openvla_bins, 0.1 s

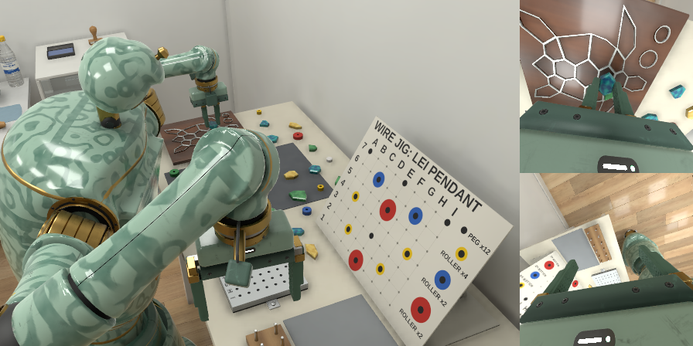R -13 163 649, 6 82 57, -97 18 -15, 110. L -152 -163 1612, 7 82 56, 94 -25 24, 25. Base. Camera 812, -5 -83 -56

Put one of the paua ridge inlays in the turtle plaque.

128 128 128 128 128 128 255 128 130 129 128 128 128 37 128 128 128
